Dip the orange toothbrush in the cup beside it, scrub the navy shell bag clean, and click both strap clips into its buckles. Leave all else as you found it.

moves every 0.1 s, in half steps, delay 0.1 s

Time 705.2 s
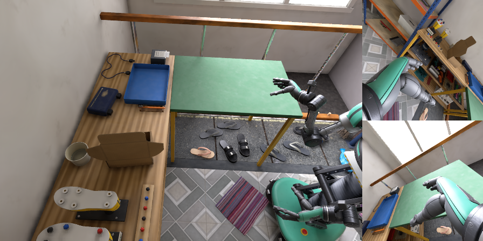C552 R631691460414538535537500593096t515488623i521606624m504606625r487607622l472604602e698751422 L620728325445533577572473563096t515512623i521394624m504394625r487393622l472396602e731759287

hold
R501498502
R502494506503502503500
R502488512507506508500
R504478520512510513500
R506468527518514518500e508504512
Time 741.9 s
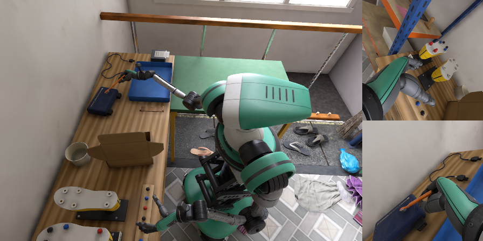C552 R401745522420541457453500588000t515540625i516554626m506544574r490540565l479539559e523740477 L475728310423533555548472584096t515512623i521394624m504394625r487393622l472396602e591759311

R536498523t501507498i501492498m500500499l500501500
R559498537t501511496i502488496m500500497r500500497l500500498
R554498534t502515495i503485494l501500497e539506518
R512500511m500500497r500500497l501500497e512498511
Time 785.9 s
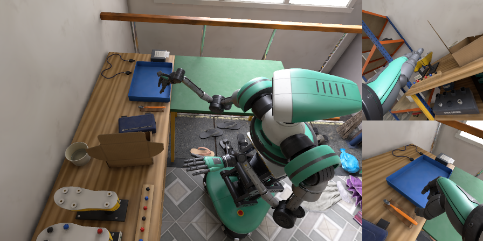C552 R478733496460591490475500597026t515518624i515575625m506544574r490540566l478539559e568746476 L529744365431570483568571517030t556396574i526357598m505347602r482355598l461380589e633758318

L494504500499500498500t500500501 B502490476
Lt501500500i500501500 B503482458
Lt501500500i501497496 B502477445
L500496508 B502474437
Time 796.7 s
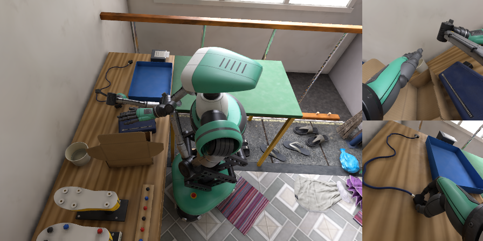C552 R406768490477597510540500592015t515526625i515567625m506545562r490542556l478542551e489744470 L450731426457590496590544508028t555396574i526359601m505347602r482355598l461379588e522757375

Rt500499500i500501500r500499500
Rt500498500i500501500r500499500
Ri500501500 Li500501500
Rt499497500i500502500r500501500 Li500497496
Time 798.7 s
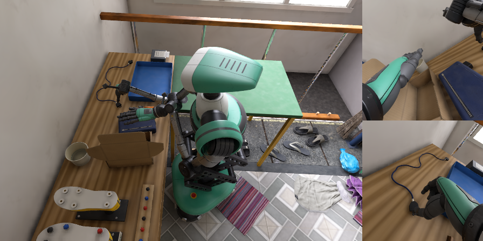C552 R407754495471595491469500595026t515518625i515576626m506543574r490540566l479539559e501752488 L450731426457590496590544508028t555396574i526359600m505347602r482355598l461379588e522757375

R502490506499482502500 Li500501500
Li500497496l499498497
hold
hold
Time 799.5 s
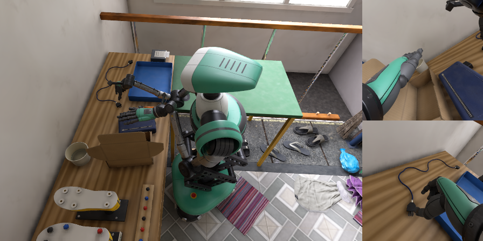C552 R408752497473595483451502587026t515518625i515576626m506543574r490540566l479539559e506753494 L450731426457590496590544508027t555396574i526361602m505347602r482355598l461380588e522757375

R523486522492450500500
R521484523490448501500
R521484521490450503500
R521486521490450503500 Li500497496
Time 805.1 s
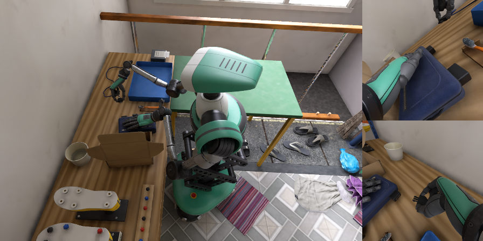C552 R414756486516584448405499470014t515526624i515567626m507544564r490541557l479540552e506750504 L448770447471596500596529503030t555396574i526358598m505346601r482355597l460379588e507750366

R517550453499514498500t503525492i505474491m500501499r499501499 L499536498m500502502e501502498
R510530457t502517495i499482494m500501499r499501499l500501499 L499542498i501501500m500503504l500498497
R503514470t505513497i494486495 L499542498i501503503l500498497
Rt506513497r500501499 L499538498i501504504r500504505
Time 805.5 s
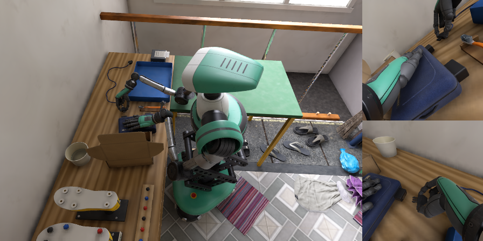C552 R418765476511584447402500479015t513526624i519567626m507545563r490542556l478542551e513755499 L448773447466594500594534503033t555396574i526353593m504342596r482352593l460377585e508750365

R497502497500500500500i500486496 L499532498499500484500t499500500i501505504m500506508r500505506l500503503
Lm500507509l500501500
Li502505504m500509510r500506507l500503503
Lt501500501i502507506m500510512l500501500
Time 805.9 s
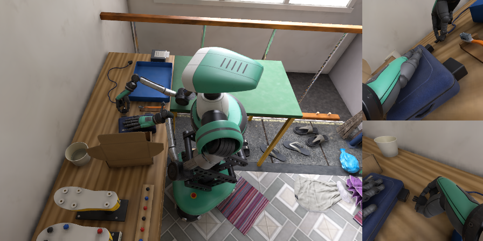C552 R418765475511584447402500479016t517525624i515567626m507545562r490543556l478542551e513755498 L448774447465594499594535503034t555396574i526353591m504341595r482351592l460376584e508750365

R496500501 Li502506507m500511512r500507508l500504502
Rt500515496 L501530498t500500501i502507508m500509511r500507509l500501499
Lt501501501m500510512r500508509
R494502502 Li502507509m500511512r500509510l500501499
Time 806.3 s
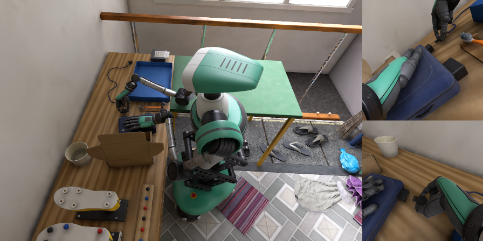C552 R418765475511584447402500479016t517525624i515567626m507545562r490543556l478542551e513755498 L448774447465594499594535503033t555396574i527353591m504342595r482351592l460376582e508750365

R492502502 Li502508510m500512513r501510511
Li502508510m500512514r501512513l500501501
Li501511512m499515517r501512514l500501502
Rt499514496 Lm499516517r501513514
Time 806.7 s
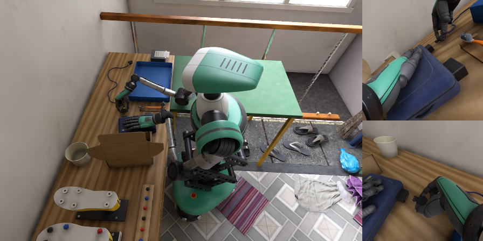C552 R417765476511584447402500479016t517525624i515567626m507545562r490543556l478542551e513755499 L448773447465594500594535504033t556396574i527354592m505342596r482352593l460376582e508750365

Lm499515516r500513514l500501503
L501536498i502511512m499516516r500513514
L503540497m499517517r501513514l500502503
Li502511512r501514514l500501502
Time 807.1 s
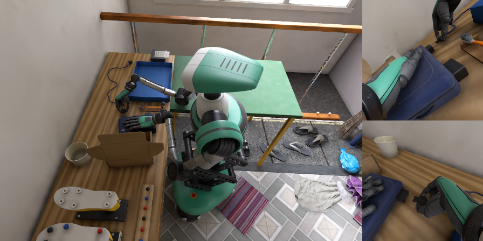C552 R417765476511584447402500479016t515525624i515567626m507545562r490543556l478542551e513755499 L448773447464593500593536504032t556396575i527355594m504344598r482353595l460377584e508750365

L503540497t500499500i502509510m499518517
L504542499m499518518r501514514l500501502
Li502510511m499519518r501515515
Lt495498500r501516515
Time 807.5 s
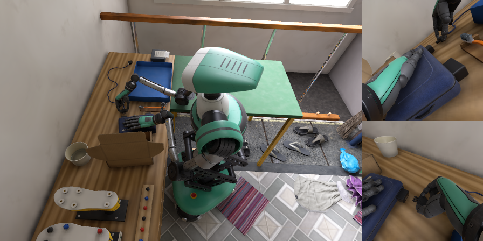C552 R417765476511584447402500479016t515525624i515567626m507545562r490543556l478542551e513755499 L447773447463593499593537504033t557397574i527354594m504344598r482353595l460376584e508750365

Lt498499500i502511512m500520519r501516516
Li502512512m500521519r501517516
L505542496t501500500i502512513m500521520r501517516
Lt501500500m500522520r501518517
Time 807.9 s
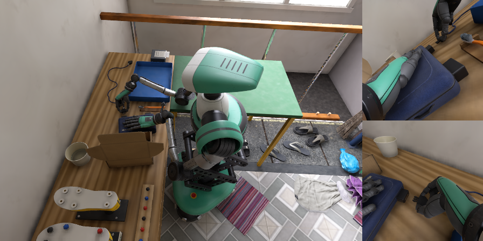C552 R417765476511584447402500479016t515525624i515567626m507545562r490543556l478542551e513755499 L447773447462593499593538504031t555396574i527355595m504345599r482354596l460377585e508750365

Re506494521 Li501512513
Re511486549 Li502510511m499523520
Re513478565 Li502511511m499523520r501518517
R497504503e513472565 Lt501501500i501512512m499523521
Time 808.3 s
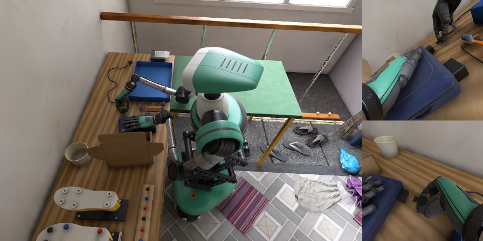C552 R417765475511584447402500479016t515525624i515567626m507545562r490543556l478542551e514752507 L447773447462593500592538503031t555396574i527355596m504345600r482354596l460377585e508750365

Re511468564 Lm500524521r501519517
Re508464562 Lt501500500i502510510r501518516
Rt502516496i502485496e506470548 Li502510510
Rt502514497i502486497 Lt499500500
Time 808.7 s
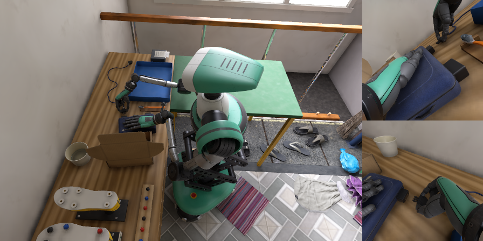C552 R417765476511584447402500479016t515525624i515567626m507545562r490543556l478542551e516745519 L447773447462592500592538503031t556396574i527356596m504345601r482355597l460377586e508750365

Li502511510m500524520r501518516l500501500
Rt501514497i502486496 Ll500500499
Li501512511m500525521
Lr501518516
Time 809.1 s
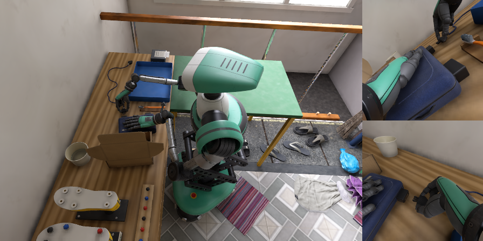C552 R417765476511584447402500479016t515525624i515567626m507545562r490543556l478542551e516745520 L447773447462592499592538503030t555396574i527357596m504346601r482355597l460378585e508750365

R499504496502502499500
R502504485504504501500 Lr501519516
R504502478507504502500 Lm500526521
R504500478
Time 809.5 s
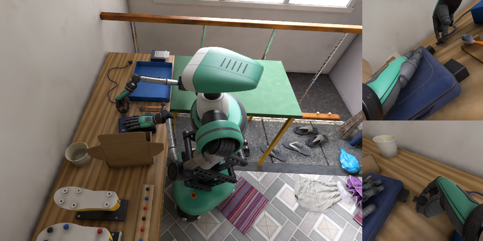C552 R418765473510585448402499480016t515525624i515567626m507545562r490543556l478542551e517745520 L447773447462592499592538503030t555396574i527357597m504346601r482355597l460378585e508750365

R503502482502502499500
R502504485 Li501512511
R499502490 Lr502518515
L508546498
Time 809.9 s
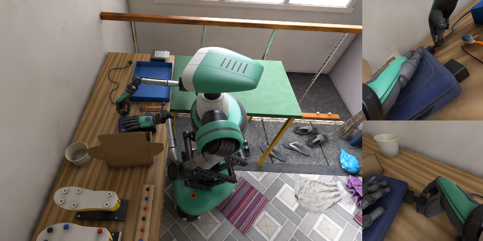C552 R419765470509586450402500482016t515525624i515567626m507545562r490543556l478542551e517746519 L447773447462592499592538503030t555396574i527357597m504346601r482355598l460378585e508750365

Li501512511
Lm499526520
Lr501518516
L508546498i501512511
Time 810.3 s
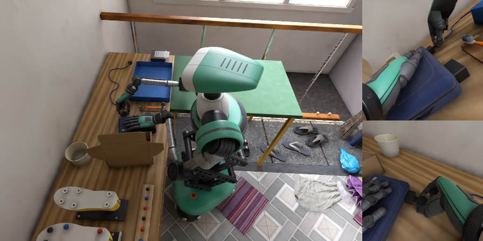C552 R419765469509586450402500482016t515525624i515567626m507545562r490543556l478542551e517746519 L447773447462592500592538503030t555396574i527357597m504347602r482356598l460378585e508750365

hold
Lm500526521r502517515
hold
R496504501
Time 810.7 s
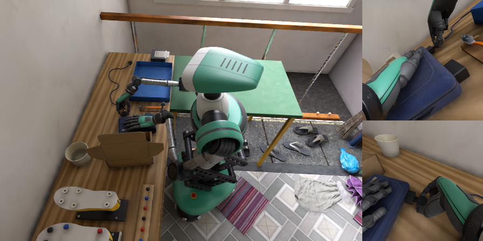C552 R419765469509586450402500482016t515525624i515567626m507545562r490543556l478542551e517746519 L447773447462592500592538503030t555396574i527357597m504347602r482356598l460378585e508750365

Li501512512
hold
R498504501 Li501511511m499526521
L508546498
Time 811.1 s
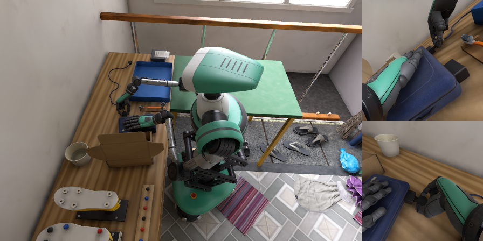C552 R419765469509586450402500482016t515525624i515567626m507545562r490543556l478542551e517746519 L447773447462592500592538503030t555396574i527357598m504347602r482356598l460378585e508750365

hold
R497502497
R499502490 Lr502516514
R500504487 Li501511510
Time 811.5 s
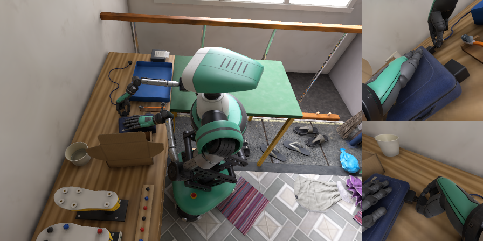C552 R419765469509586450402500482016t515525624i515567626m507545562r490543556l478542551e517746519 L447773447462592500592538503030t555396574i527357597m504347602r482356598l460378585e508750365

R502504485t502516496i503484496
R503504482t503518495i503481494
R504504480t504520494i504478493 Li501510510m500526521
Rt504522493i504476492
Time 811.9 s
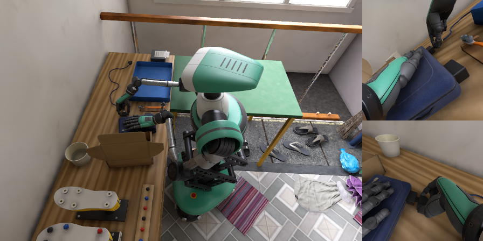C552 R420765467509586450402499482015t513527624i515568626m507545562r490543556l478542551e518746518 L447773447462592500592538504030t555396574i526357597m504347602r482356598l460378585e508750365

R503506489t506524493i505473491
Rt506525492i505472490 Li502510510
hold
Lm501526521
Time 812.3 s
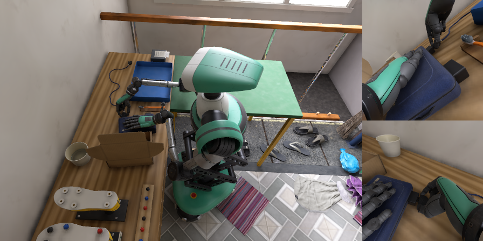C552 R420765467508586450402499482014t512528624i516568626m507545562r490543556l478542551e518746518 L447773447462592499592538504030t555396574i526357597m504346602r482355598l460378585e508750365

Rt507524492 Lr503516514
hold
R502506493t507523493i503473491
R501506498t506518495i502478493
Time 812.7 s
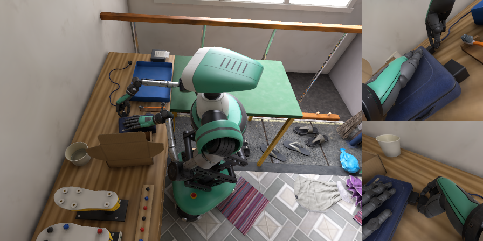C552 R420765467508586450402499482014t512528624i516568626m507545562r490543556l478542551e518746518 L447773447462592500592538504030t555396574i527357597m504346601r482355597l460378585e508750365

Rt502507498i501491498 Lr502515514
R499506496t499500500i501500500
Rt498499500i501501500
R499504496t499498500i501501500 Li501510510
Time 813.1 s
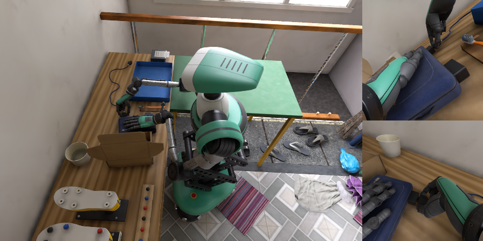C552 R420765467509586450402499482017t512526624i516571626m507545562r490543556l478542551e518746518 L447773447462592500592538504030t555396574i527357597m505346601r483355597l460378585e508750365

Rt500498500i501501500
Ri501501500
Lm499526521
R497504503 Li501510509
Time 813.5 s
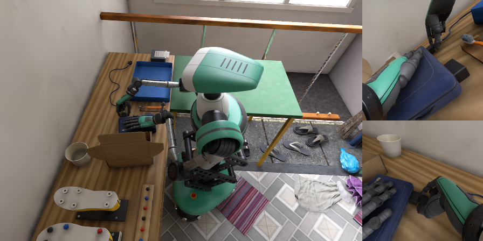C552 R420765466509586450402500482019t512525624i517572626m507545562r490543556l478542551e518746518 L447773447462592500592538504030t555396574i527357597m505346601r483355597l460378585e508750365

R495504510
R492502521
R492502528
R491502526 Li500511510
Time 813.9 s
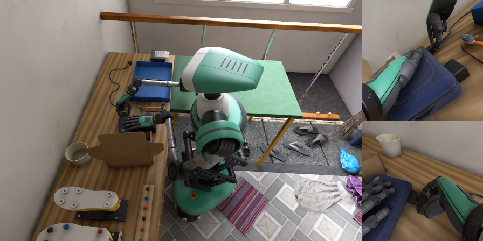C552 R420765469509586450402500482019t512524624i517572626m507545562r490543556l478542551e518746519 L447773447462592500592538504030t555396574i527357597m505346601r483355597l460378585e508750365

R493502517 Lm499525521
R494502508i499500500m500500501r500500501l500500501 Li500510510
Rt502499500i499499499m500499505r500500503l500498504
Rt503501500i498496499m500498512r500498510l501497509
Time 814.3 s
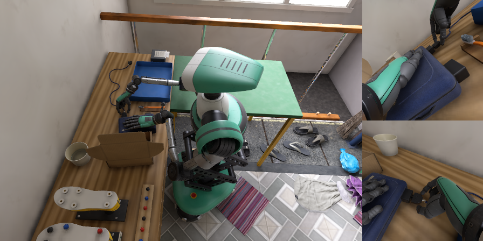C552 R419765472509586450402500482019t512524624i516572626m507545563r490543556l478542551e518745520 L447773447462593500592538504030t555396574i527357596m504346601r482355597l460378585e508750365

Rt503504500i499493499 Li501511511m500526522r502516515
Ri499495500
Ri500496500
Rt500502501i500501500
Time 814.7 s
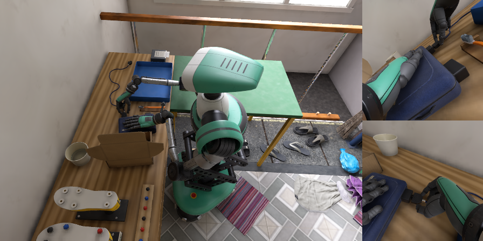C552 R419765472509586450402500482012t515528624i515567625m507543574r490541566l479539560e518745520 L447773447462592500592538504030t555396574i527357597m504346601r482355597l460378585e508750365

Rt500502501
Rt500503500 Lm499525521
Rt500505500
Rt500505500
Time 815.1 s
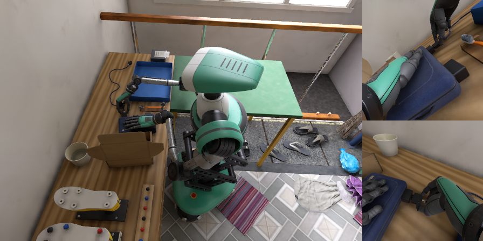C552 R419765472509586450402500482011t515530625i515568625m507543574r490541566l479539560e518745520 L447773447462592500592538504030t555396574i527357597m504346601r482355597l460378585e508750365

Rt500503499i500497499
Rt501508497i501491498m500500498r500500498l500500498
Rt501509497i501489498m500500497r500500497l501500497 Lr501517514
Rm500500497
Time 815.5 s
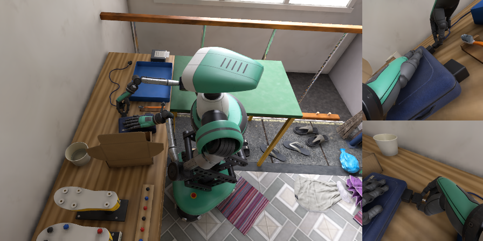C552 R419765472509586450402500482007t515533624i515566625m507544573r490541564l479539558e518745520 L447773447462592500592538504030t555396574i527357597m504346601r482355597l460378585e508750365

Rt502509498i502490498m500500497r500500497l501501497
Rt502510497i502490497m500500497r500500497 Lm500525520r502517515
Rt502511497i502489497m500500497l500500498
Rt502513496i502487496m500500497r500500497l500500498
